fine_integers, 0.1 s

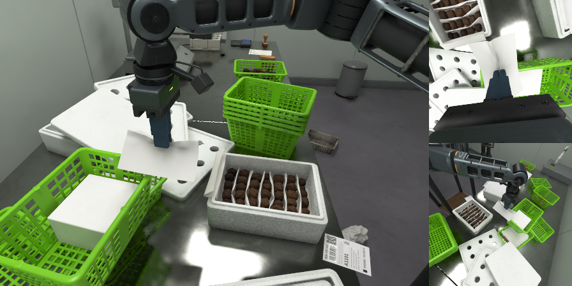R 868 -165 1066, 0 0 -100, 15 99 0, 2. Camera 737 261 1369, 6 -81 -58, -100 -8 1
86822,-16481,106574,2284,31328,21,184

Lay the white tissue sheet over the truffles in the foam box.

82454,-18503,104798,2019,31428,107,292
